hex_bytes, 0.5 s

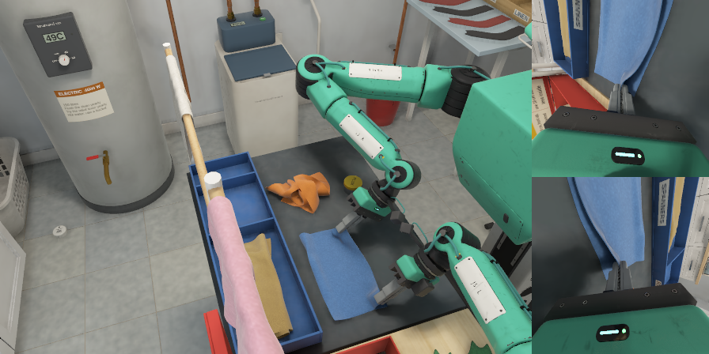R 158 891 677, -66 72 -20, -69 -69 -22, 2. L 222 891 477, -67 72 -19, 69 70 21, 2. Base. Camera 923, -3 71 70, 100 5 0

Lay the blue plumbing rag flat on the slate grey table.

7877D6810800800800FFF80882D80A800800800FFF800800800
